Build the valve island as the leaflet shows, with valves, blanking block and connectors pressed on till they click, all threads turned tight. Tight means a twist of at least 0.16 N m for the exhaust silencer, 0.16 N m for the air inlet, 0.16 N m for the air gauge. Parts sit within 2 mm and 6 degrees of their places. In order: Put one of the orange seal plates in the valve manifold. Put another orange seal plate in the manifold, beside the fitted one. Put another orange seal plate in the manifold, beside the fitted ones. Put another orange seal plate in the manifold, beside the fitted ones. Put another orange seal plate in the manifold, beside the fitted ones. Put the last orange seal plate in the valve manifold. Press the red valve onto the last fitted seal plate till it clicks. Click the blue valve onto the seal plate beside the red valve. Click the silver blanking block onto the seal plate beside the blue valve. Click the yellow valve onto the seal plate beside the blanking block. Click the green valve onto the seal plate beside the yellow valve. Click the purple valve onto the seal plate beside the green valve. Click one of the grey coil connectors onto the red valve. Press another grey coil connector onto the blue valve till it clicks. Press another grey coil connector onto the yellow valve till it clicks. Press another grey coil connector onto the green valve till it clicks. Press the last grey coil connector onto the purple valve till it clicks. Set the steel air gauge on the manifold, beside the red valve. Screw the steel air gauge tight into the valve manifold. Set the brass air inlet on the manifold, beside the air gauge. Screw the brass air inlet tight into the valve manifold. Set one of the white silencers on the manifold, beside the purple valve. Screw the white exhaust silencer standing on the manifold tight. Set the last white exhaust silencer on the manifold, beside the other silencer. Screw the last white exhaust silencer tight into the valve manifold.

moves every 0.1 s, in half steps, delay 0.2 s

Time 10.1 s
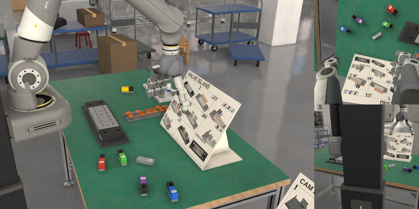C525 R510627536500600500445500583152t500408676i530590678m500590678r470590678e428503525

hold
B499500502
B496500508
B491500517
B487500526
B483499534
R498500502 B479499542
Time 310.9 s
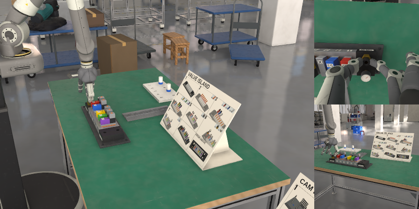C525 R410682662500600500470500596015t500479675i530611668m500517677r470607671e389517658

R500498500500568500500i500492504
R500498502500568500500
R500498502498562500500i500494503
R500498500498538500500i500494503
hold
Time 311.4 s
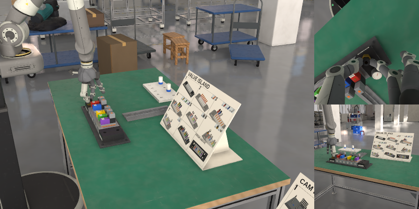C525 R411682662500600500533500594015t500479675i530600674m500517677r470607671e389517661

R496498503500502500500
hold
R496498503500500500500
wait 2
R500500500
hold
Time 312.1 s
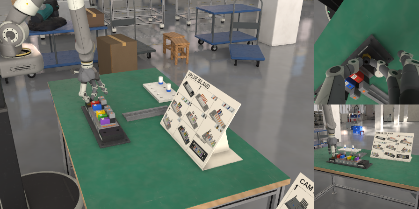C525 R411682662500600500543500590015t500479675i530595676m500517677r470607671e389517662

hold
hold
R500500500
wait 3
R498498500t500521491m500470485
R496498503t500506498m500491497r500501500
R496498503500502500500t500499500m500501500
Rt500498500m500502500
Rt500498500m500502500r500500501
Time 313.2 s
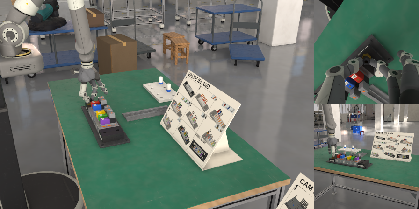C525 R411682662500600500543500590015t500478675i530595676m500517677r470607671e389517662

R498500500r500500501
Rr500499501
Rt500500499
Rt500504500i500530480m500498501r500517487
Rm500497501r500518486
Rt500500501
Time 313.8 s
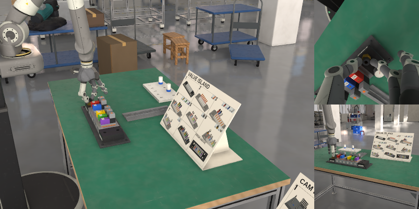C525 R411682662500600500544500590021t500475675i530595676m500520677r470607671e389517662

Rt500504498i500507494m500493497r500506495
Rt500516494i500496503m500476489r500499501
Rt500526487i500493506m500461478r500494505
Rt500529486i500492506m500458475r500491507
Rt500529486i500492506m500458475r500492507
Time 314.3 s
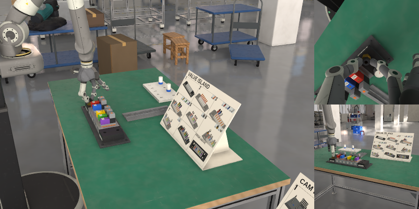C525 R411682662500600500544500590017t500478675i530623658m500518677r470624658e389517662

Ri500492506r500492506
Ri500492505r500492505
Ri500492505r500492505
Ri500492505r500492505
Ri500492505r500492505
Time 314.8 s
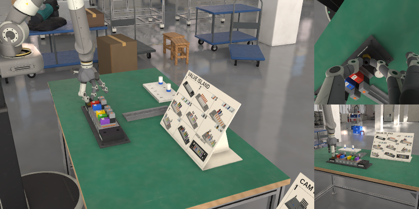C525 R411682662500600500544500590015t500479675i530610668m500517677r470611668e389517662

Ri500492504r500493504
Ri500492504r500496502
hold
Ri500496502r500498501
hold
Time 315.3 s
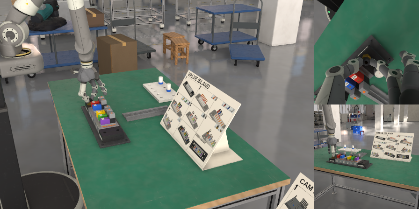C525 R411682662500600500544500590015t500479675i530599674m500517677r470601674e389517662

hold
R500498500500516500500
R502498500500530500500
R502498500498534500500
R500498500498534500500
R500498502500530500500
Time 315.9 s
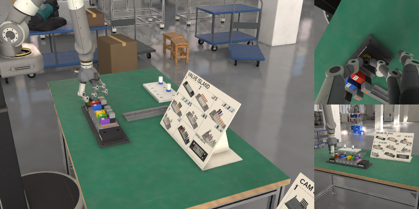C525 R411682662500600500554500584015t500479675i530595676m500517677r470598675e389517662

R500498502500524500500
R498498502500516500500
hold
hold
R500500500500500500500
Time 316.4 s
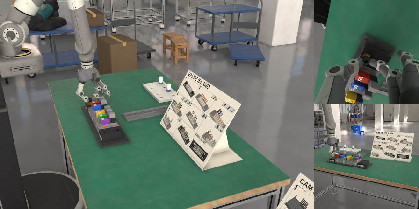C525 R411682662500600500572500569014t500479675i530595676m500516677r470598675e389517664

hold
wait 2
R498498502t500525489m500464481r500499500
R497498505t500511496m500484493
R497498505t500499500m500500501r500501500
Rt500498500m500502500r500501500
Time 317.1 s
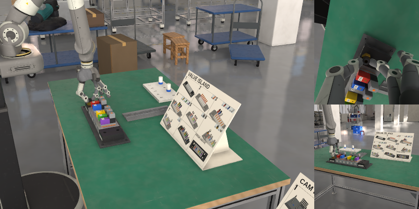C525 R411682661500600500572500569014t500479675i530595676m500516677r470598675e389517663

Rt500498500m500503500
hold
hold
Rt500500499
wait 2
R500480500
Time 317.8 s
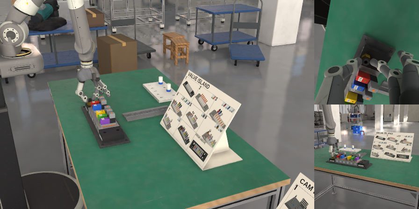C525 R411682662500600500572500569022t500475675i530595676m500520677r470599675e388516664

R502462502t500496500i500504498m500506500r500503498
R515460511500502500500t500494500i500516492m500508500r500514492
R530468518t500495501i500517491r500520487
R537478521498504502500i500516490m500505501r500518487
R532486518i500513490r500510492
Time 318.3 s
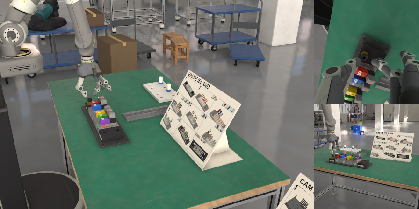C525 R413674664501600500573499568031t500471675i530604672m500526677r470607671e382512665

R519494510500502500500i500512490r500509492
R507498503i500509493
Rr500508493
Ri500502498r500505496
Rr500505496
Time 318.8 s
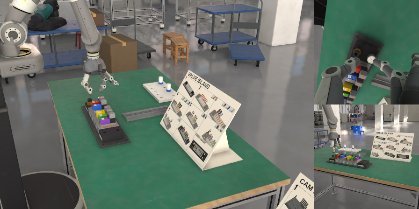C525 R419672667500600500574500567036t500469675i530622659m500529678r470619662e380512669

hold
Ri500501499
R500502500
Rr500502498
hold
hold
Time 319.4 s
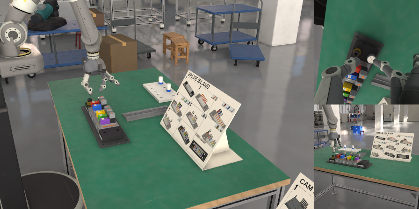C525 R419672667500600500574500567036t500469675i530624657m500529678r470623659e381512669

B504500500
B517500500
Rr500503497 B532500500
B540500500
B537500500
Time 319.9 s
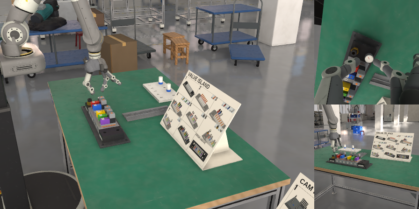C525 R421672668500600500574500567036t500469676i530625657m500529678r470623659e383512671

B526500500
hold
hold
hold
hold
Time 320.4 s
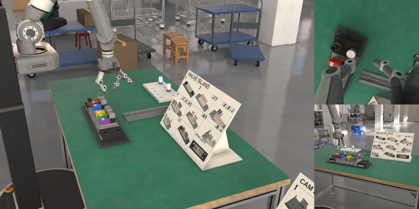C525 R435672676499600500574501567036t500469676i530625657m500529678r470622659e397512678

hold
hold
hold
hold
R514490507500502500500
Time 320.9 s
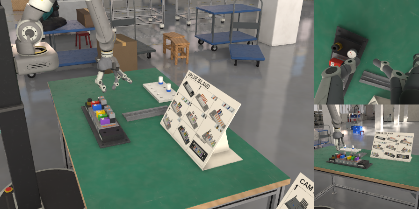C525 R435672675500600500574500567036t500469676i530625657m500529678r470622659e397512678

R528482517
R551486528500506500500
R572496540500508500500
R590500551500510500500
R600500559500510500500
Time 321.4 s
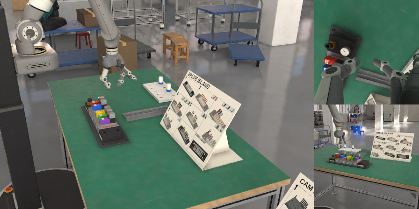C525 R443669680500600500577500564036t500469676i530625657m500529678r470622659e397512680

R605500560500510500500
R606500559500512500500
R606502559500512498500
R605502560502510498500
R605502560502510498500
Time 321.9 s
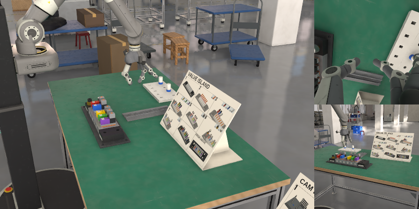C525 R469669694499600500582501557036t500469676i530625657m500529678r470622659e407524691

R606502557502510498500
R602504558502510498500e541576532
R597506555502510498500
R586504549502510498500
R576504539502508498500
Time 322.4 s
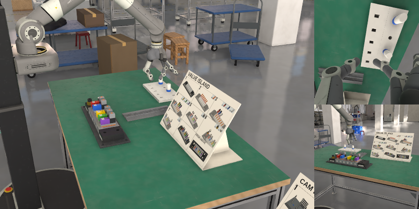C525 R500670712499600500588501547036t500469676i530625657m500529678r470622659e420543700

R559510528502506498500
R541518520
R521524512502502498500
R507524503
hold
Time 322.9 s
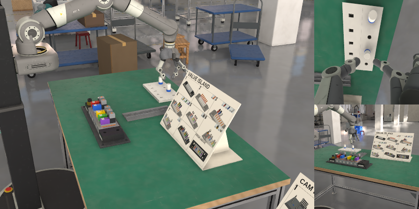C525 R517674722499600500591501542036t500469676i530625657m500529678r470622659e429563703

R500504498500500498500
R500500500
hold
hold
hold
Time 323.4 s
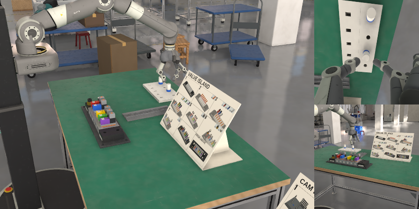C525 R517676722500600500591500541036t500469676i530625657m500529678r470622659e430565703

R500510498
R500522498
R500530498
R502530500t500503501m500495500r500502498
R502524500t500510500
R500518500t500506500m500494500
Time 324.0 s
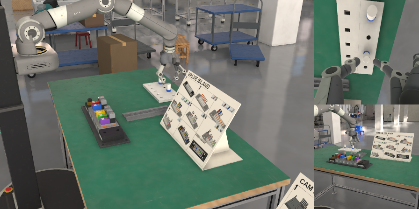C525 R517680721500600500591500541036t500469676i530625657m500529678r470622659e430568703

R500508500t500505500m500494500r500503497
Rt500504500m500495500
Rt500507498i500498502m500489496r500502498
Rt500516493i500495505m500476489r500499501
Rt500521491i500493506m500468485r500495504
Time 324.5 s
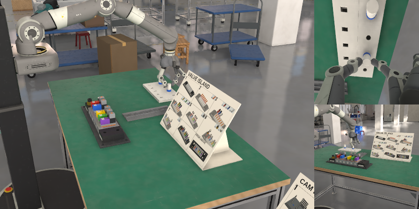C525 R517684721500600500591500541022t500476676i530625657m500522679r470621660e431570703

R498500500t500518492i500492506m500472487r500493506
Rt500518493i500492506r500492506
R500496500i500492506m500472488r500493505
R500480498i500492505
R498464492i500492505r500499501
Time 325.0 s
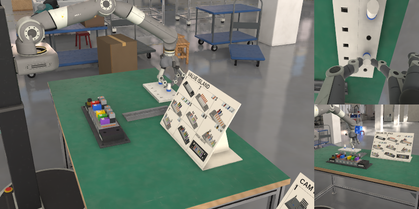C525 R517684721500600500591500541018t500479675i530615664m500520677r470613667e431570703

R490460473i500492505
R479468449i500492505m500473488
R471472422i500492504
R463476402
R457480391i500496502
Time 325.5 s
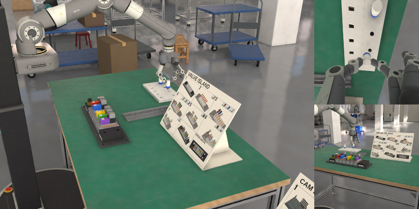C525 R515677715500600500591500541018t500479675i530603672m500520678r470608670e429561701

R453484385i500496502
R453488383
R453490385
R451490386e486460452
R449492384e486464452
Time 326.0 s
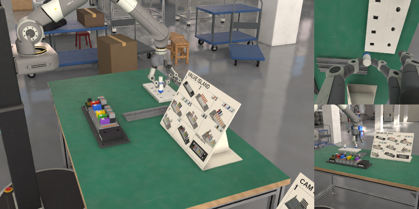C525 R503672685500600500591499541018t500479675i530595676m500520678r470608670e425542688

R448492386
R448494386
R446494387
R446494387
R446494387
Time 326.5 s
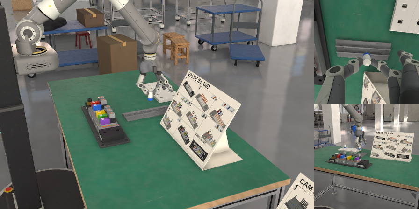C525 R489670653500600500591500541018t500479675i530595677m500520678r470608670e420532672

R444496389
R442496390
R442496390
R437498393
R433500396
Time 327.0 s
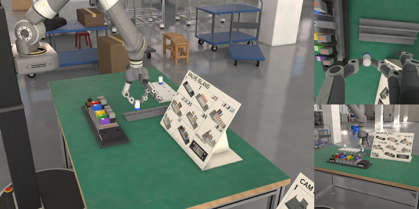C525 R473668622500600500591500542018t500479675i530595677m500520678r470608670e415526655

R425500405
R419500417e472488455
R419502437e474488465
R429506456e475490470
R445514473e484498475
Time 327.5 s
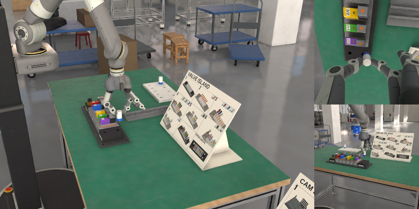C525 R454668595500600500591500541018t500479675i530595677m500520678r470608670e408523639

R462522484e494504481
R480526494e505510485
R494526499e510514490
R500514500e509510496
R500504500e504504499
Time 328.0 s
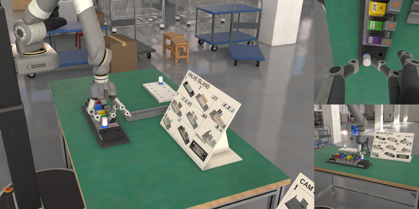C525 R440673587500600500591500541018t500479675i530595677m500520678r470608670e405523632

hold
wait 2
R500500500
R500500498
R500504498
R500508498
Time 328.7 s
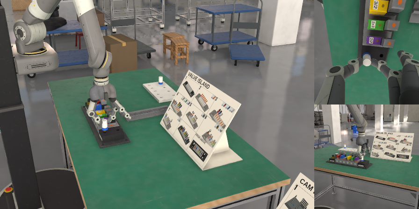C525 R440675587500600500591500541018t500479675i530595677m500520678r470608670e406524631

R500510500
R500510500
R500510500
R500506500
R500500500
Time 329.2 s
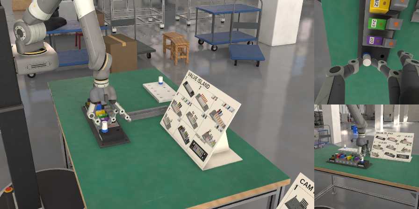C525 R440677587500600500591500541018t500479675i530595677m500520677r470608670e407526630

hold
hold
hold
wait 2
R502500500500548500500
R500502500500598500500t500514495m500479491r500499500
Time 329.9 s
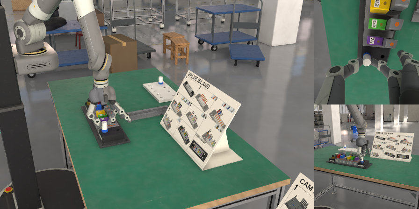C525 R440677587500600500591500541018t500479675i530595677m500520677r470608670e407526630

R500502500500614500500t500511497m500483494
R502500500500616500500t500509497m500486495r500498501
R502502500500616500500t500508498m500488496r500495503
R502502502500616500500t500507498m500490497r500494503
R502502502500616500500t500506498m500492497
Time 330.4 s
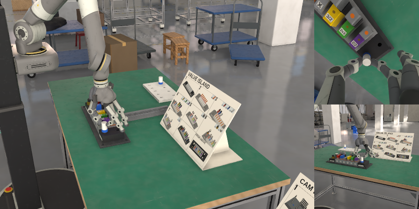C525 R440677587500600500588500452019t500478676i530595677m500520678r470606671e412528637

R502502502498616500500t500506498m500493498r500497502e540530553
R502502502498616500500t500505498i500502499m500494498r500497501
R504502499500616500500t500505499i500504498m500495499r500499500
R504502499500616500500t500504499i500506497r500502499
R504502499498616500500t500505499i500505497m500494498r500503498
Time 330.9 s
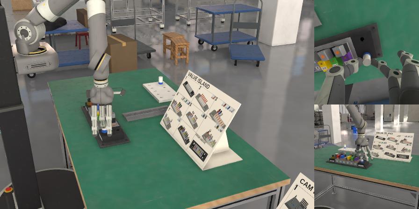C525 R440677588500600500495500400020t500477676i530595676m500521678r470599675e422534650

R504502499498614500500i500504498
R502502500500612500500t500504499i500504498m500496499r500502498
R502502498500610500500t500503499i500505497r500505497
R502502498500610500500t500502499i500506497m500496499r500506497
R502502500500608500500i500506496r500507497
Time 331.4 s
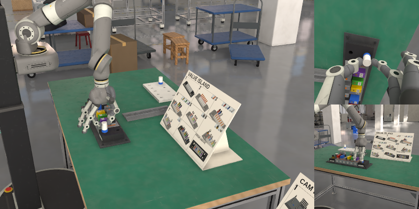C525 R440678587500600500409500460021t500478676i530603672m500522678r470602672e430545663

R500502500500606500500i500505497m500496499r500505497e521552541
R500502500500576500500t500501500i500500499m500498500r500500499
R502502500500532500500t500499500i500497502m500499500r500496502
R500502500500478500500t500498500m500501500
R496502501500428500500t500497500m500502499
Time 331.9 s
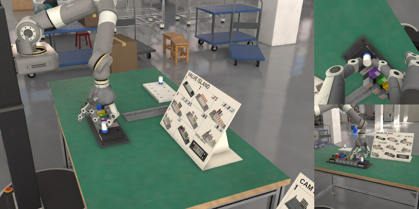C525 R440678587500600500410500543022t500478676i530608669m500523679r470608669e436558672

R496500499500400500500t500496500m500503499
R498498498500390500500
R500498498500390500500t500497500i500502499r500502499
R500500500500390500500i500510493r500510493
R500500500500390500500i500514490r500514490
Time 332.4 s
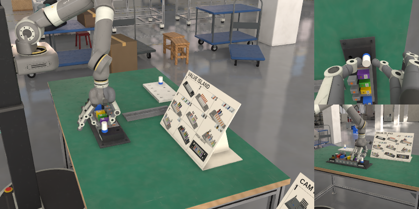C525 R440678587500600500403500477028t500474676i530606671m500526678r470606671e432549666

R500498500500390500500i500513490m500499500r500513490
R502498500502390500500i500509493r500509493
R502500500502390500500i500506495r500506496
R500500500500390500500
R500500500500390500500r500502499e474476463
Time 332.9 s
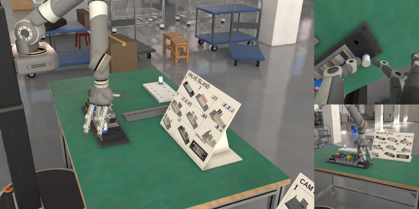C525 R440678587500600500484500401030t500472676i530622659m500526678r470622659e425538654

R500498500500392500500
R500500502500392500500
R500500500500390500500
R500498500502390500500r500502498
R500500502500392500500t500502500m500498500r500501499
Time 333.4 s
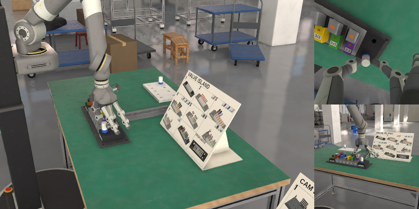C525 R440678587500600500579500439030t500472676i530624657m500526678r470623658e416530642

R500500502500392500500t500506498i500496503m500491497r500499500
R500500502500416500500t500505500i500501500m500496500r500502498
R500498500500462500500t500504499i500501500m500496499
R500500500500518500500t500513496i500497503m500484494r500501499
R502500500500572500500t500522491i500493506m500470486r500497503
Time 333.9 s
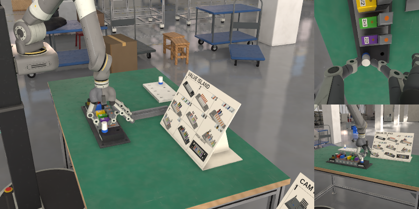C525 R440678587500600500597500525023t500475676i530623658m500521677r470620661e408526631

R502500500500604500500i500490508m500471486r500493506
R502500500500612500500t500521492i500493506m500473488r500492506e534516544
R502500500500612500500t500519493i500495504m500476490r500493505
R502500500500612500500t500518493i500497502m500478491r500494504
R502500500500610500500t500517494i500497502m500479492r500494504
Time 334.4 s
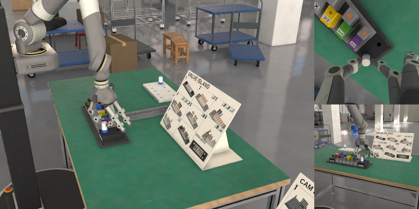C525 R440678587500600500586500450018t500476675i530611668m500518676r470613667e413529638

R502500500500610500500t500516494m500481492r500494504
R502500500498612500500t500515495i500497502m500482493r500495503
R502500500498612500500t500514495m500483494
R504500499500612500500m500484494r500498501e535538550
R504500499500612500500t500513495m500485494r500498501
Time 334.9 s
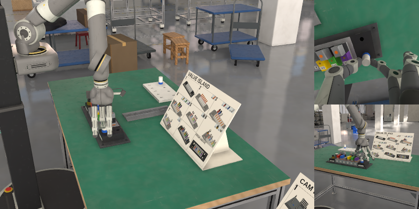C525 R440678587500600500497500400019t500476675i530608671m500518676r470605672e422535650

R504500499498612500500t500513496r500497501
R504500497498610500500t500512496m500485495
R504500497498610498500r500497501
R504500497500612498500m500485495r500496502
R502500498500610500500t500511496r500495502
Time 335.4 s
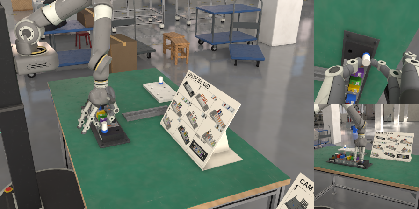C525 R440678588499600500411500454019t500476675i530606671m500519677r470601674e430546663

R501500496500608500500m500486495
R502500498498586500500t500506498m500492497r500499500
R501500496498542500500t500501500m500499500r500503499
Rt500499500m500501500
Rt500497500m500502500
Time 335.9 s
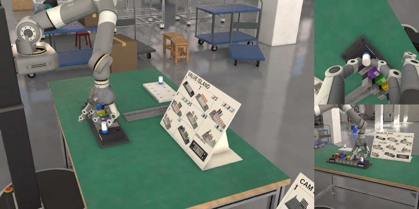C525 R440678588499600500408499540020t500477675i530606671m500520677r470595676e436558672

R500500498500500498500t500497500
hold
R500500500500500500500
R498500500500480500500
R498500500500436500500
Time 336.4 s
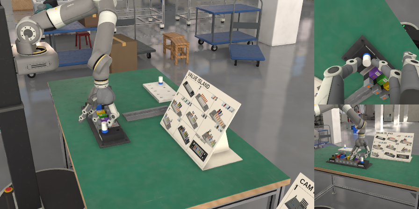C525 R440678587500600500410500544026t500474676i530606671m500523677r470599675e436558672

R498500498500404500500
R500500498500392500500i500507495m500502500r500511494
R500498500500390500500t500499500i500513491r500516490
R500498500500390500500i500513490m500502501r500519487
R500498500500390500500i500510492m500502501r500514490
